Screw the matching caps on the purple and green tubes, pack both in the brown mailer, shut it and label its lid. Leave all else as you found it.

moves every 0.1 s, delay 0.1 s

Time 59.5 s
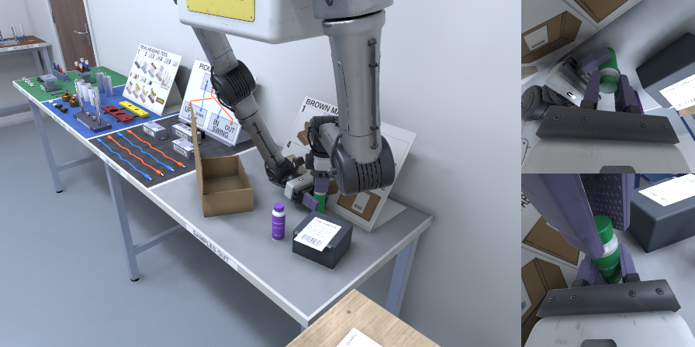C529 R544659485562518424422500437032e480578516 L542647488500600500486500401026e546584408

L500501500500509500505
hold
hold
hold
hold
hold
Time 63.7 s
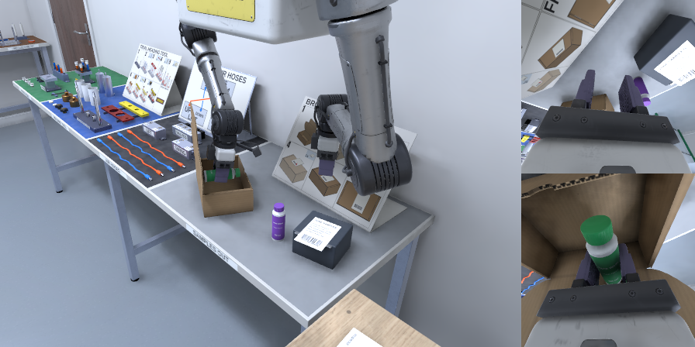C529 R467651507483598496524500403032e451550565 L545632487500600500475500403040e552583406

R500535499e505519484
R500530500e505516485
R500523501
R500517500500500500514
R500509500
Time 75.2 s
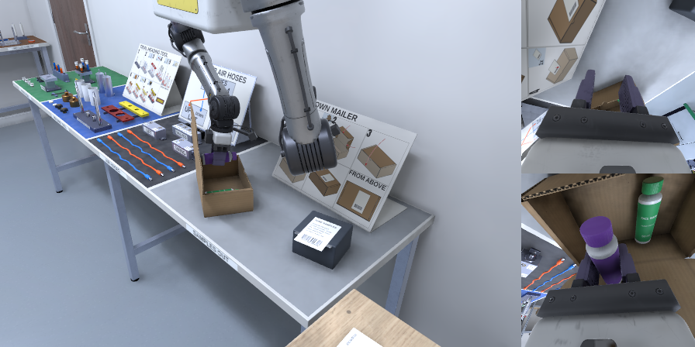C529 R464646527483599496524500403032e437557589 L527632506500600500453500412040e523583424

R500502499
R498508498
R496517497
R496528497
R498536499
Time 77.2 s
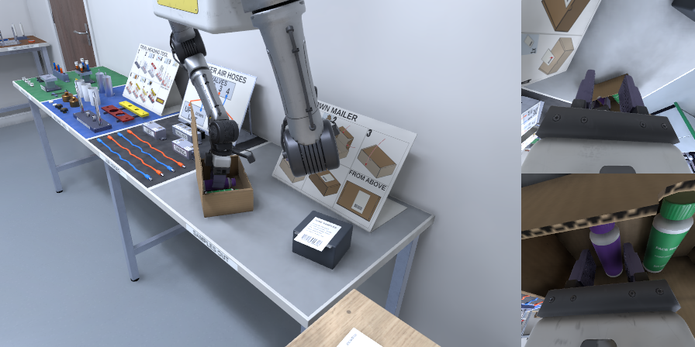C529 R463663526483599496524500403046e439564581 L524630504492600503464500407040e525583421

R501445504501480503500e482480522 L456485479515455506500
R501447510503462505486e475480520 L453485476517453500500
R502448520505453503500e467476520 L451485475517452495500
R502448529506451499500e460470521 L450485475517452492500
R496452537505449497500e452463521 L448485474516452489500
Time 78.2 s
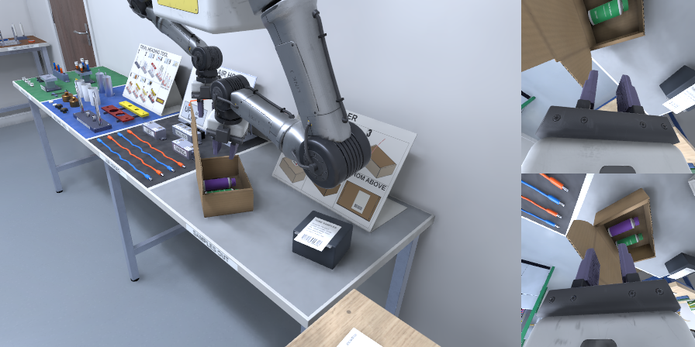C529 R453614550498599486600502502032e399528602 L472614479488597521598515487032e532579408

R472499501498488499500 L474499493498478491500
R485507497499495499500 L485508498498488495500
R495507497 L494507499499495498500
R499503499500499500500 L498502500
L500500500500500500500
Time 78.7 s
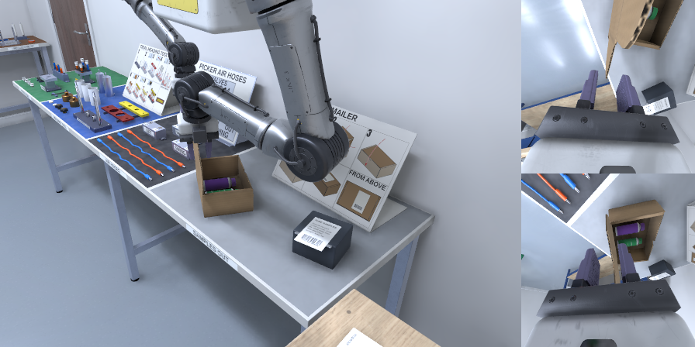C529 R441613551504598483597500523032e390517601 L459613475496598517597500523032e526582420

R500500500
L500500500
hold
R500504500500501500500 L500504501
R502511499500502500500 L500511502
R503517497 L500517503
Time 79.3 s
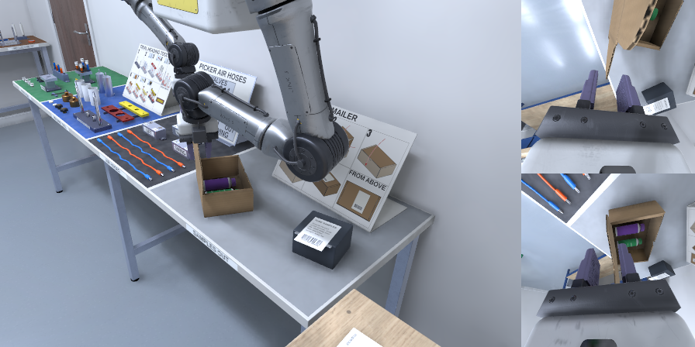C529 R441614551504598483597500523032e390518601 L459614475496598517597500523032e526582420

R502521496 L500521504
R501520497 L500520504
R501515498 L499515503
R501509499 L499509502
hold
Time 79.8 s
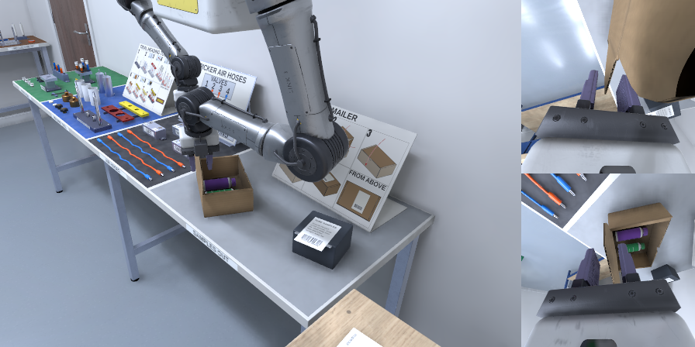C529 R442624549504598483598500522032e393526599 L459623477496598517597500523032e526582420

hold
R500500500500500500468 L500500500500500500468
hold
hold
hold
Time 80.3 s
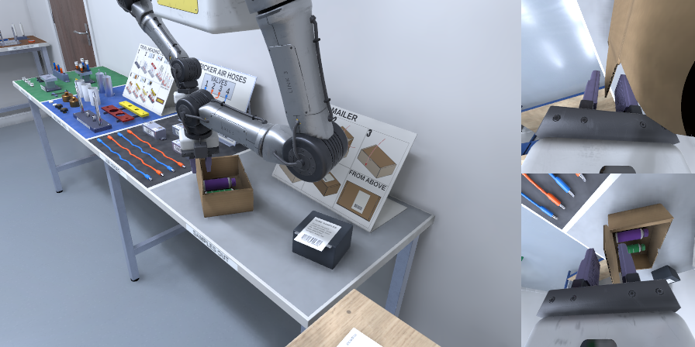C529 R442625549504598483598500522032e393527599 L459625477496598517597500523023e526582420

hold
hold
hold
hold
hold
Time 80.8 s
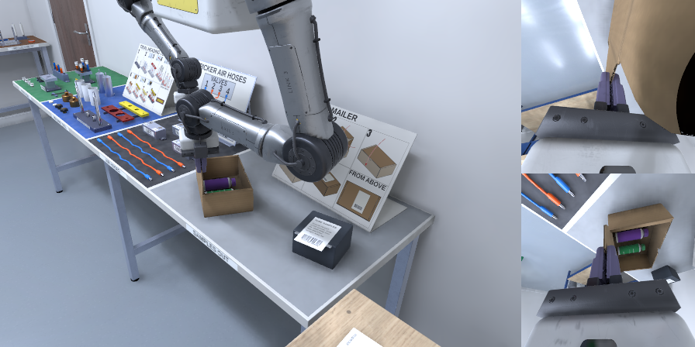C529 R442625549504598483598500522002e393527599 L459625477496598517597500523002e526582420

hold
R503500500500508500500 L503500501500492500500
R506500501500517500500 L507500502500483500500
R510500501500524500500 L510500504500476500500
R511500499500529500500 L510500505500471500500
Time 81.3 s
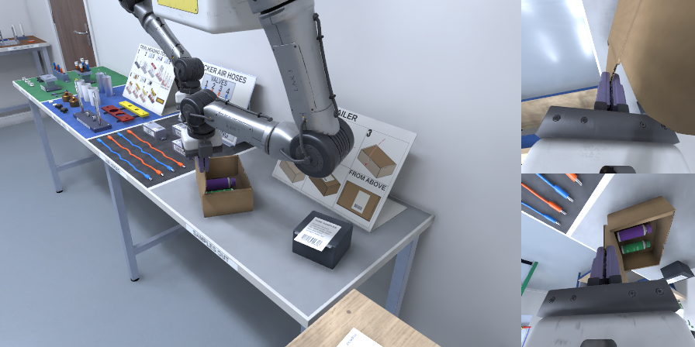C529 R443625550501598483600500506002e395527600 L461624478493598516592500539002e529581422

R513500498500533500500e515510502 L510500508500467500500
R514500496500535500500 L511500510500464500500
R515500494500537501500 L511500512500462501500
R515501493499538503500 L511501514500462503500
R516502492498538505500 L511502515500462506500
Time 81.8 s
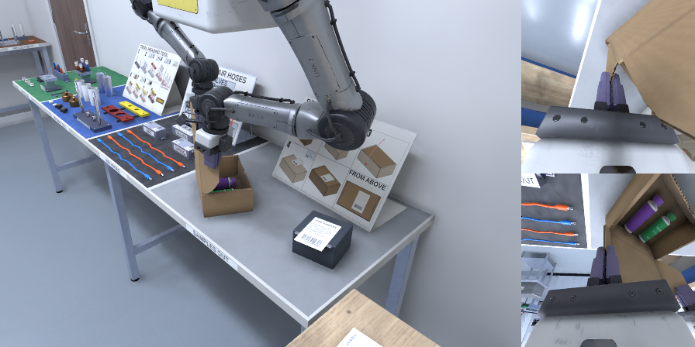C529 R450625548489598485583501444002e405533601 L466625482484598508549501587002e544573437

R516503491496536507500 L511503515501463508500
R517505491495533508500 L511505515501466510500
R516507492494530510500e540517495 L511506514501470512500e517478522
R516508494493524512500 L511508512501476514500
R515509496493518514500 L511509509501482516500
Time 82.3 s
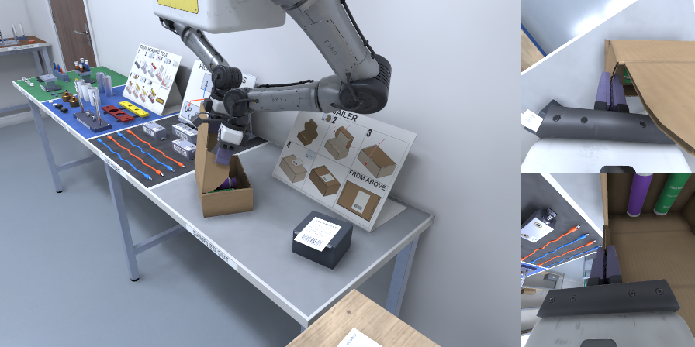C529 R459627543466593490534502406002e426541601 L472627490465593493488503599002e555560455

R514511500494510515500 L513511507500489517500
R513512502495503517500 L513512505498496517500
R511514503496501517500 L512513503496499517500
R511514503496501517500 L511514503496500517500
R510514503496500516500 L510514502497500516500
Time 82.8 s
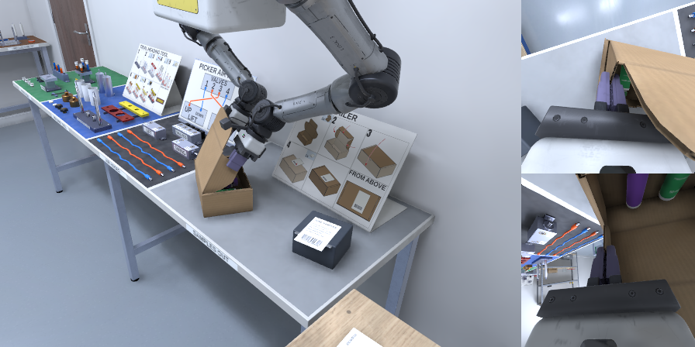C529 R466633544438577485522499402002e445548596 L478633493438577484475500597002e560557454

R509514502497500515500 L509514501497500515500
R506512501497500513500 L506512501498500513500
R505510500497500511500 L505510501499501511500
R503507501498500508500 L503507501499501508500
R501505500499501505500 L502505500500500505500
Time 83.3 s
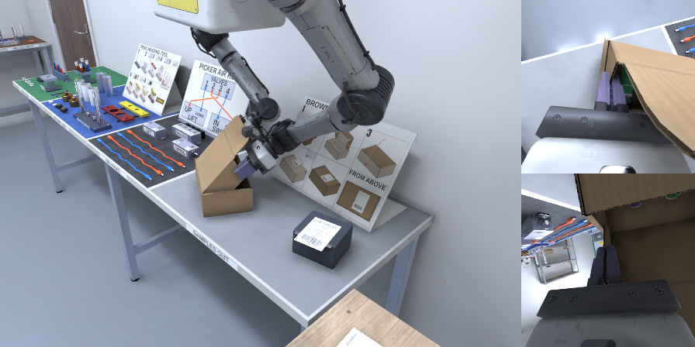C529 R470640545421558481523499403002e457555586 L482640494421558480475499597002e554564448

R500503500
L500501500
R500500501500500500500
hold
R500500501500500500514
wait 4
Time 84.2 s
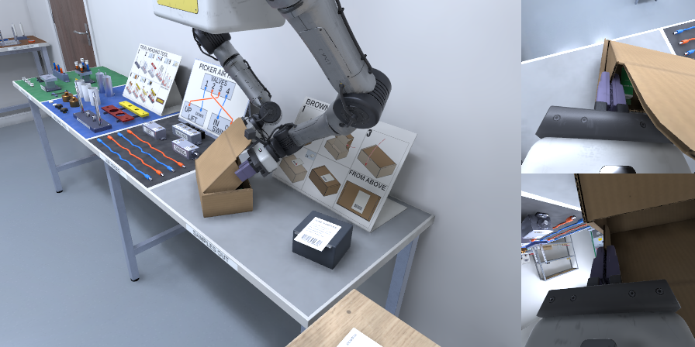C529 R470641545420556481523499403002e458557584 L482640494419556480475499597002e553565447

hold
R501499499 L501500500500500500500
R506494501
R512489503
R515486504
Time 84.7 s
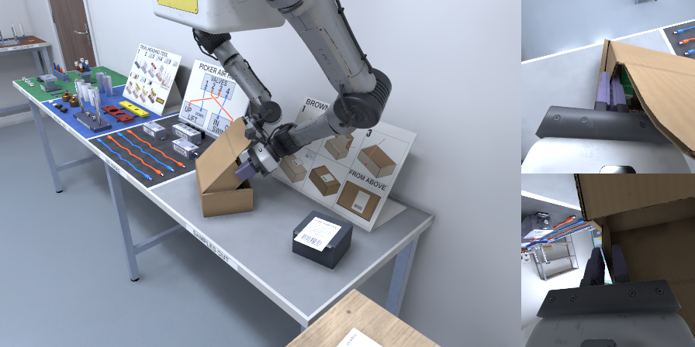C529 R471640545419556481523499403016e459556584 L483640494419556480475499597002e553565447

R514486503
R509491501
R502497502
R497500511
R495499523
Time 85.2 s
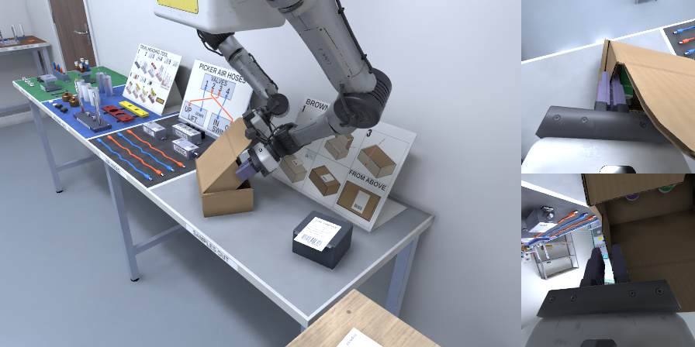C529 R477634546419556481522499403016e461554586 L483640494419556480475499597002e553565447

R493494536500501499500e486489515
R491486543501503497540
R488472539503509490540
R487463528504515481540
R485468509505520475540
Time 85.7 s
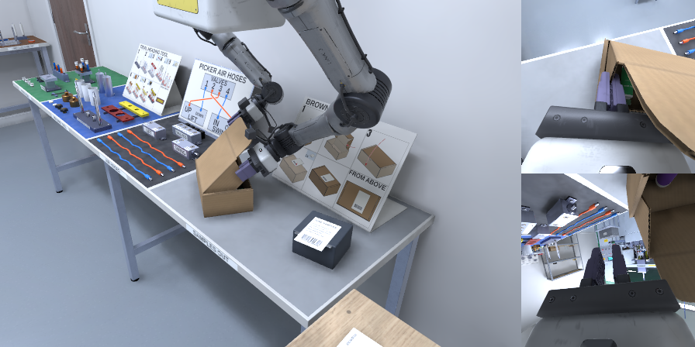C529 R472628564423562487516499401016e453545596 L483640494420556480475499597002e553565447

R483480493506523472540
R483493479507523471540e468492508
R483501472507523471540e472504500
R484507467506523472540e478512495
R486510466506523473534e484519490
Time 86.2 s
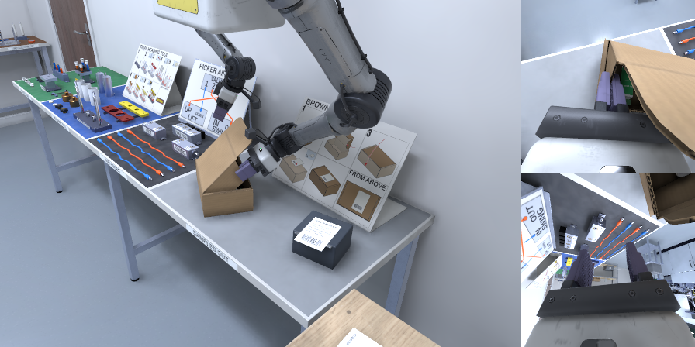C529 R463619560465591521478513403058e435535605 L483640494420556480475499597002e553565447

R487513465507523474500e488526485
R487515463508524475500e492531480
R486518459509526476500e497537474
R486521456511528476500e501542467
R486524452512532476500e505545460
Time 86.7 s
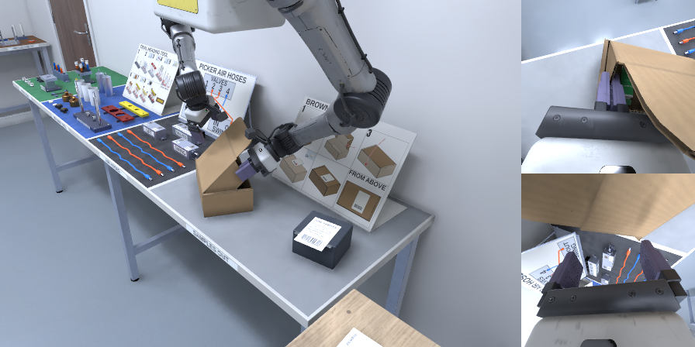C529 R456626540523590536451543424092e430549596 L483640494420556480475499597002e553565447

R486525451514534477500
R488526455515535480500
R493526461515534484500
R506524477511523490500
R517521493505511495500
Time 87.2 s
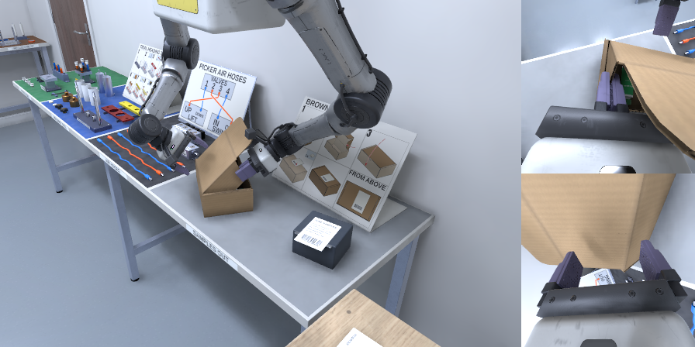C529 R449640516574562524442578476092e435571573 L483640494420556480475499597002e553565447

R519516502502504499500
R514511504
R507506502
hold
hold
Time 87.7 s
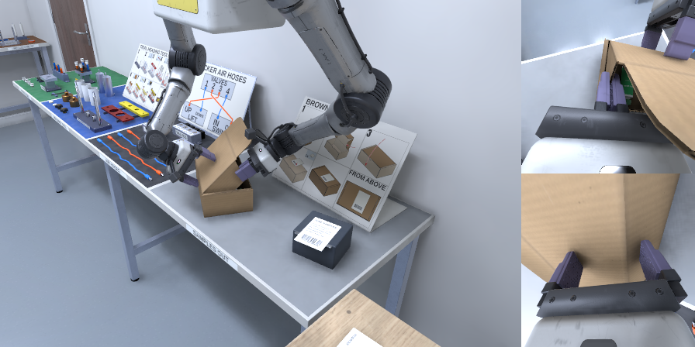C529 R456647514579558520444582486092e440573569 L483640494419556480475499597002e553565447

L500501500500500500514
hold
hold
L500500500
hold
R501500500
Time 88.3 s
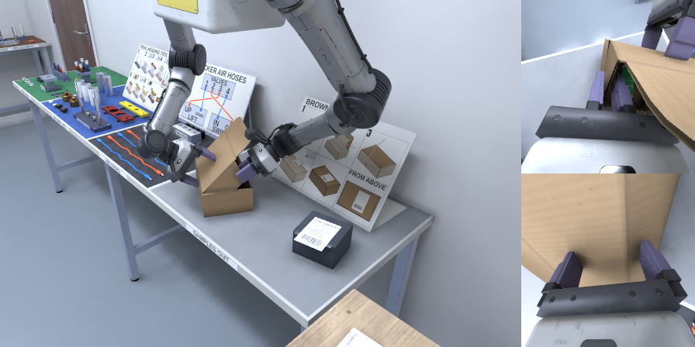C529 R456647514579558519444581486092e440573569 L483641494419556480475499597016e553565447

L501499500
L506494502
L512489503
L515486504
L514487503
L508492502
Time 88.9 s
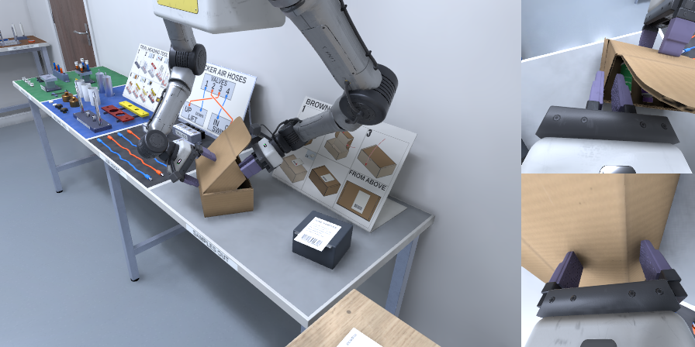C529 R457647515579558519444582486092e440573569 L487636495420556480475499597016e556563447

L503497498
L502500489
L505500479501500500500
L506496471508502498500
L504492471517504495524
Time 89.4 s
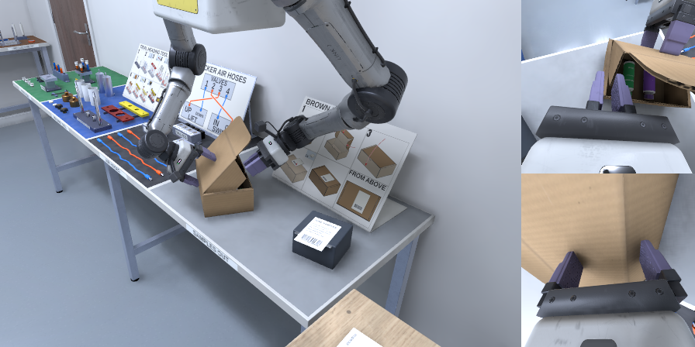C529 R457647515579558519444581486092e440573569 L490634491420556480475498597016e560561442

R500501499500500500500 L502489482529505490500
L499488497538506487500
L498488505540507488500
L499489506539507488500e490505451
L500490506539506487500e475514442
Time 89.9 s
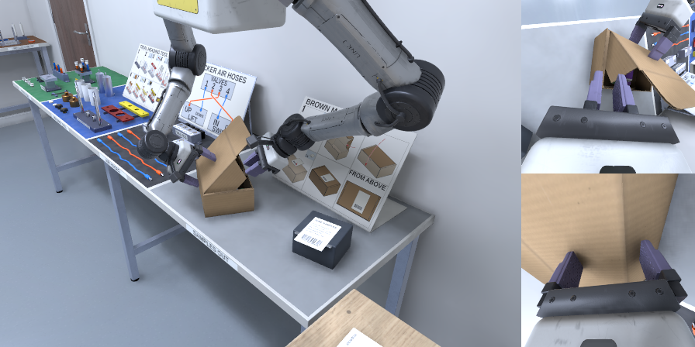C529 R457647514579558519444582486092e440573569 L491629485431568523480451585024e567556419

R500500500 L500490506540506485500
L501490506541507482500
L502490506543507481500
L502490505543507478500
L503490506541507477500
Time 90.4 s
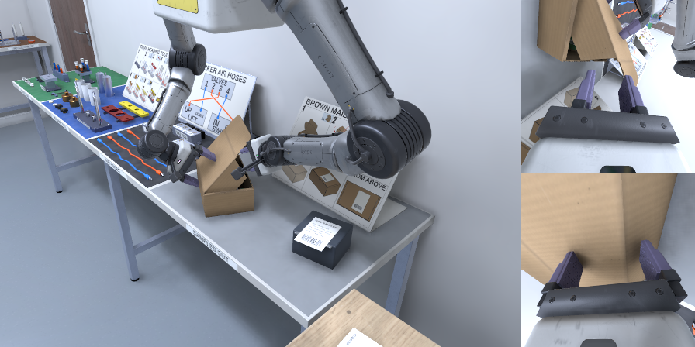C529 R456647514579558519444582486092e440573569 L491622488454545576465412531040e547565389

L502491507538509476500e440517482
L502492510534510478500e448517495
L498496518522507486500
L495499526509504494500
L496500527
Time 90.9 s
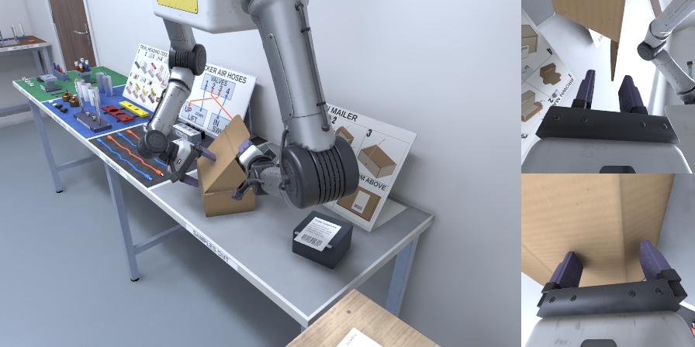C529 R456647514579558519444582486092e440573569 L491617493475502597434427484040e520573381

L496501519500501500460
L498501509
hold
hold
hold
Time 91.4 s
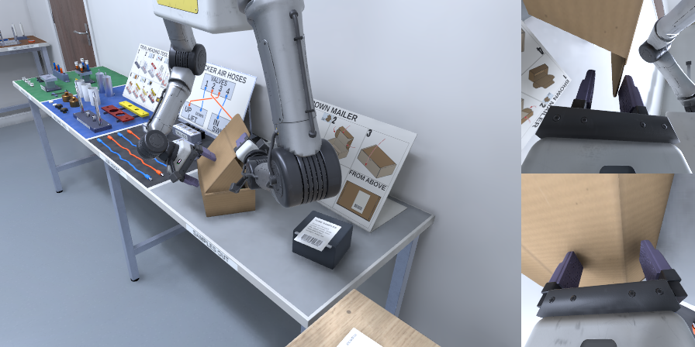C529 R456647515579558519444582486092e440573569 L489617502477500597433428484040e517577388

hold
hold
hold
hold
hold
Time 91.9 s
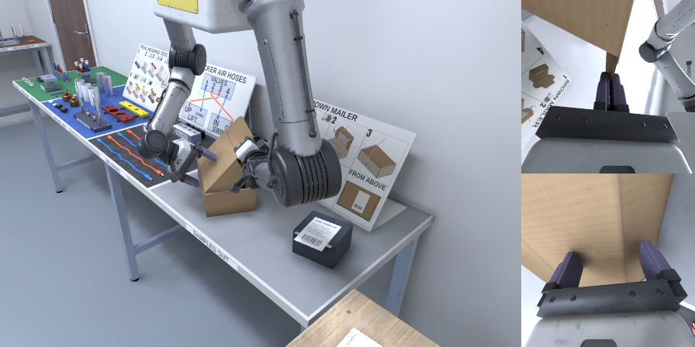C529 R457647514579558519444582486092e440573569 L489617502477500597433428484003e517577387

hold
hold
L503503500498500508500
L505507501495500518500
L507511502493499526500
L506514501492499532500
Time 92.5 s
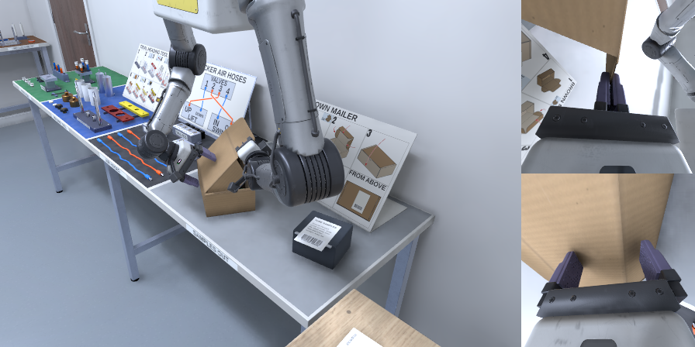C529 R457647514579558519444582486092e440573569 L491619502477500597446417487002e520577390

L505516501491500537500
L502517501491500539500
L501517500490500540500
L499518500490499540500
L495517499491499538500
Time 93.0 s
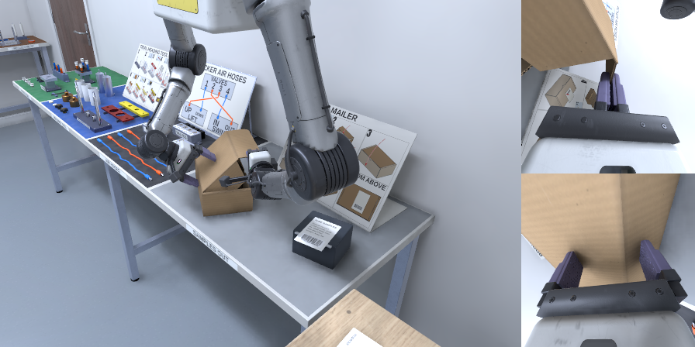C529 R456647514579558519443581486092e440573569 L493628503477500597513401503002e526578398

L494515499492499534500
L493511499493499528500
L495508499495499522500
L497505499497500513500
L499501500500500502500
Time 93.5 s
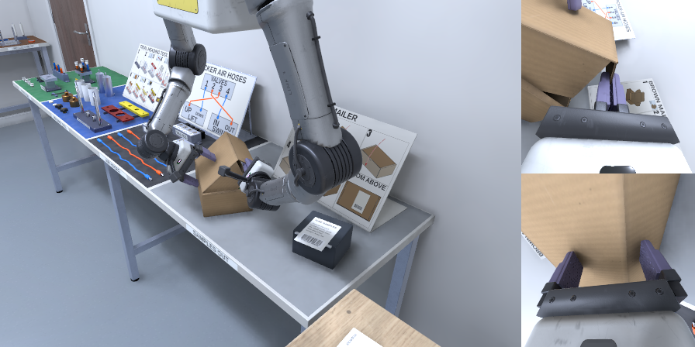C529 R456647514579558519443581486092e440573569 L490634502477500597559421514002e527579402

L503493501504499483500
L507486502508499466500
L508482501510500459500
L505482501510500461522
L503489500506500475500e499498492
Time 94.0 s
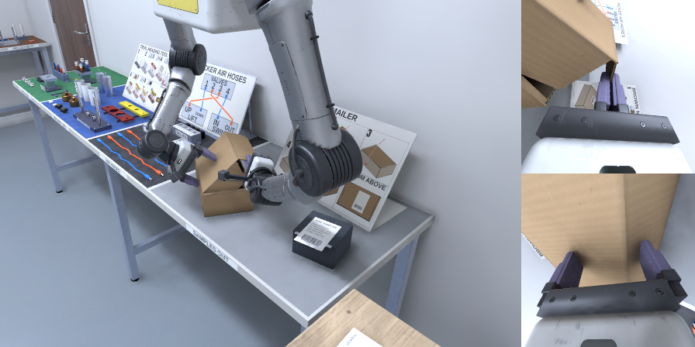C529 R457647514579558519444581486092e440573569 L492630503476501597525403507002e526578398

L501496500
L501500500501500499500
hold
hold
L500499499
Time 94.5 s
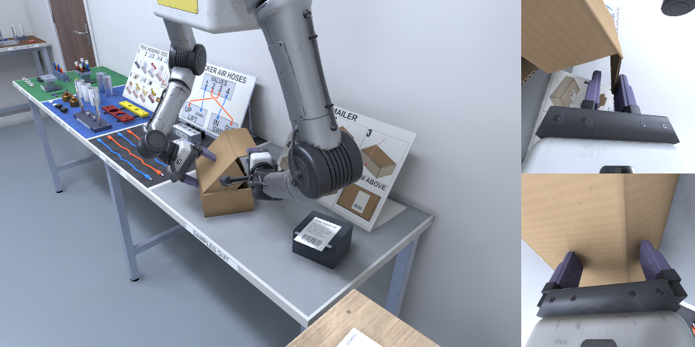C529 R457647514579558519444582486092e440573569 L493627503476500597503400501024e526578396

L502499489
L506499477498500501500
L512496467488496504500
L515491466476492508488
L517484481467490509500
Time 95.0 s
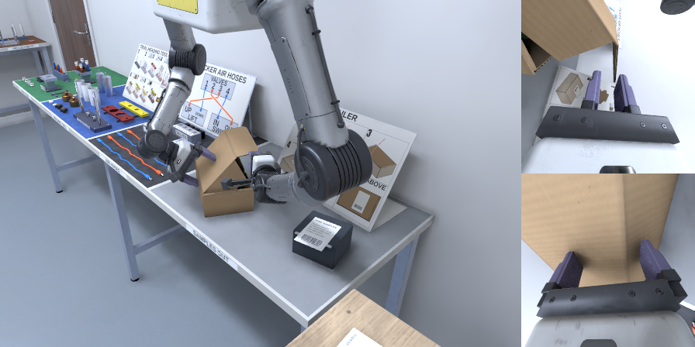C529 R456647515579558519444581486092e440573569 L495626494474507596506401508024e531573389

L514480500463488508500
L508480517462487505500
L503483526461487501500e545489552
L496487533462487496500
L491492539463487492500
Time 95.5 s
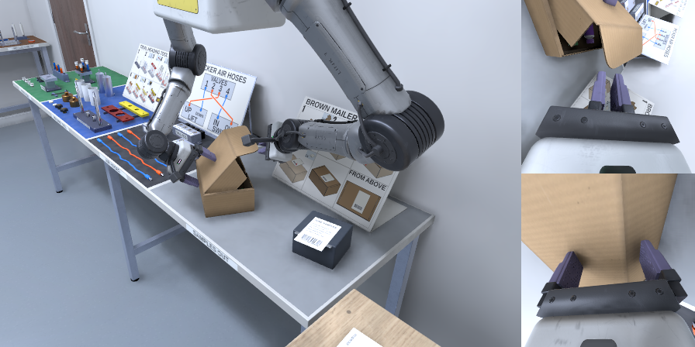C529 R457647514579558519444582486092e440573569 L501617495454560566507429570012e556561396

L487499545464489488500
L484504547466490484500
L482507544471491483500
L485509538477493484500
L493515523486496489500e476499550
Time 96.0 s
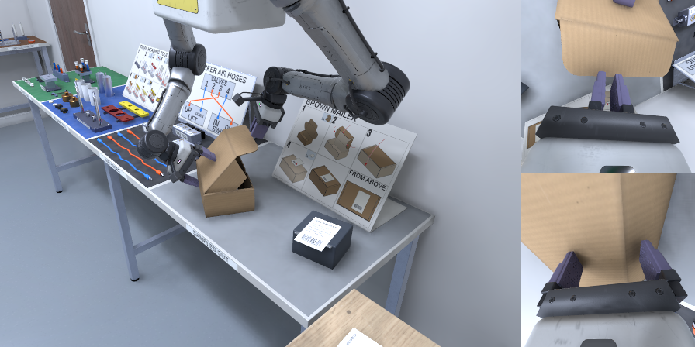C529 R456647515579558520444582486092e440573569 L494617517465593507481485597012e557561448

L501519510494498495500e485504518
L504514501
hold
hold
hold
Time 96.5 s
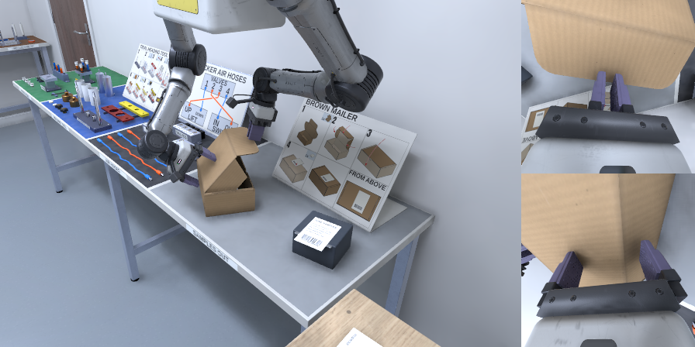C529 R457647514579558519444582486092e440573569 L493623523475597493476501597012e550561461

L501507501
L501513501
L500515500
L499515500
L498515500
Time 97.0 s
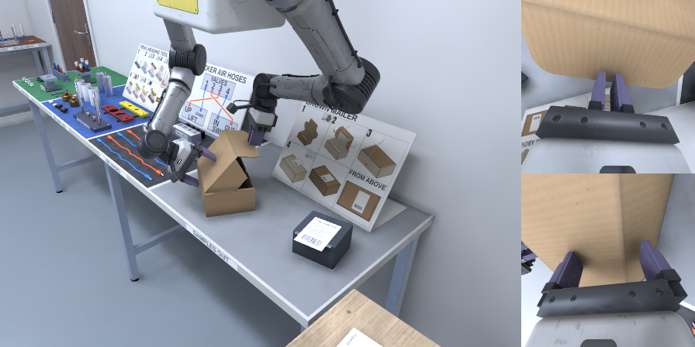C529 R457647514579558519444581486092e440573569 L493629523475597494476500597012e549563460

L496515499
L494514498
L492513497
L491512497
L489512497
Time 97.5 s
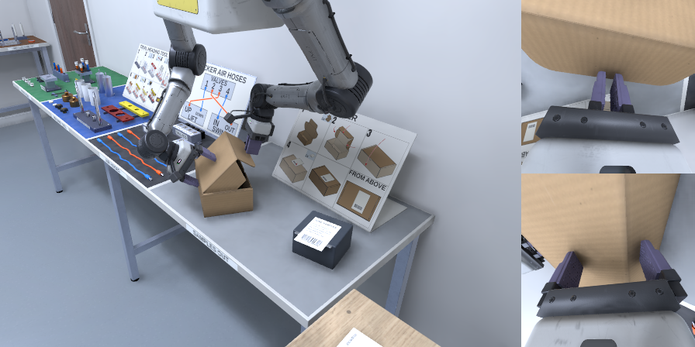C529 R456647514579558519444581486092e440573569 L491636523475597494476500597012e545565461

L487511497
L487510497
R502501501499500503500 L494510498
R503502501498500507500 L500511500
R504503501498500509500 L503512501
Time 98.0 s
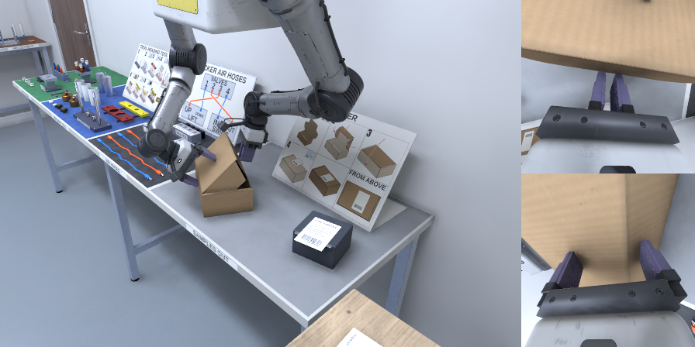C529 R457648514577561519441579485092e440573569 L487642522475597493476500597012e541567461

R504503501498500509500 L502513501
R504503501498500509500 L501513500
R504503501498500509500 L501511500
R504504501498500510500 L501507500
R505504501498500510500
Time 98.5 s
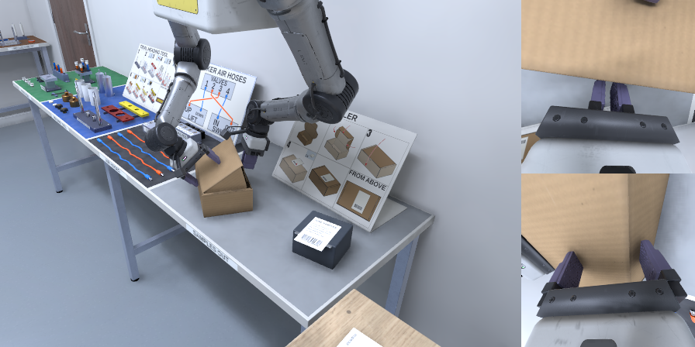C529 R458649515566573516429568483092e443570573 L488648522475597493476500597012e538569462

R504503501498500508500
R503503501498500507500
R503504502498500510500 L502497500
R504505502497500513500 L506494502
R505506502496500514500 L511490503
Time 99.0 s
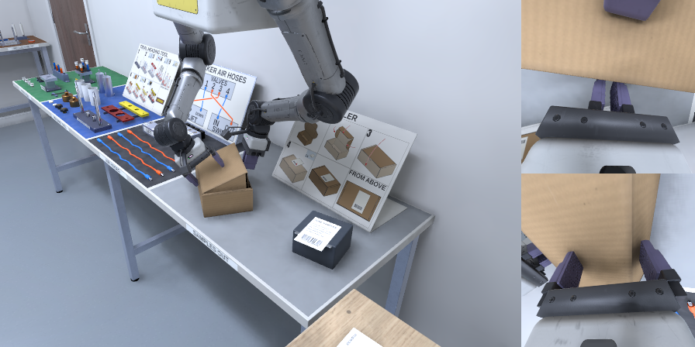C529 R459651515551585512417552480092e449566577 L489647522475597494476500597012e539568462

R503506501497500514500e510492506 L514487504e510496496
R503506501497500514500e509493505 L514484503
R502506500497500513500 L510484502
R502505501497500511500 L506484502
R502505500497500510500 L503486501
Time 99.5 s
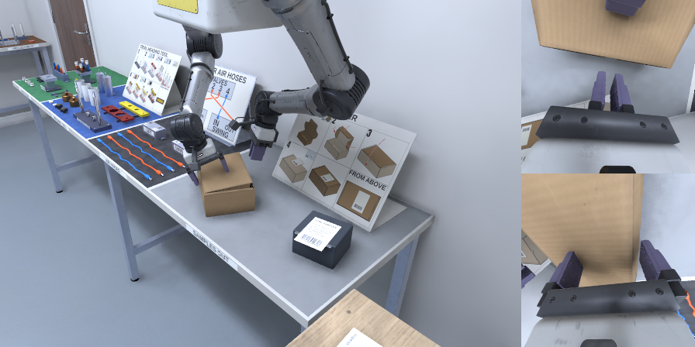C529 R461653515532595508408532478092e453563579 L495640524475597494476500597012e544566460

R501504500498499509500 L500489500
R501503500499500506500 L500493500
R501502500499500503500 L500497500
L500499500
R500501500500500501500
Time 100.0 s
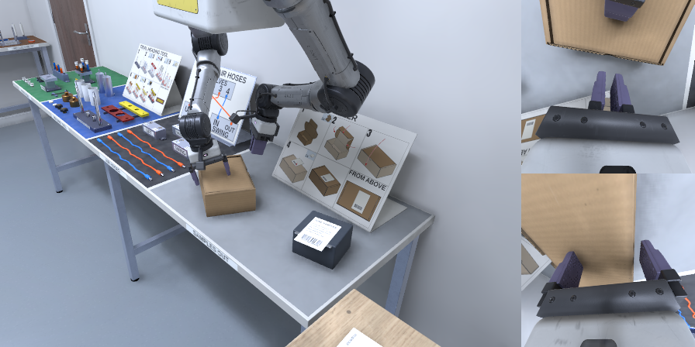C529 R461654515521598505405522477092e457562579 L495636524475597494476500597012e546564460

hold
hold
R497489500 L501500490503508501518
R495478499500498501500 L501501478506518503500
R493474497499485501500e486496510 L501502466508529506500
